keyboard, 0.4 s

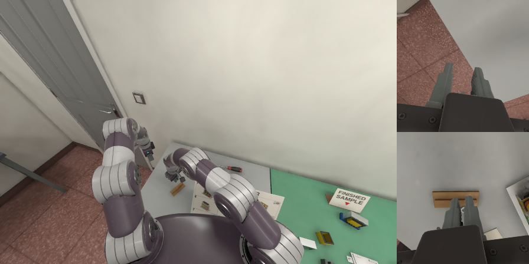R -145 823 381, -1 100 0, 59 0 81, 9. L -313 735 491, 0 100 0, 51 0 -86, 31. Base. Camera 905, 0 71 70, 100 0 0

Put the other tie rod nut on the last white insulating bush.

R> d43 r36 w20 q15 x9
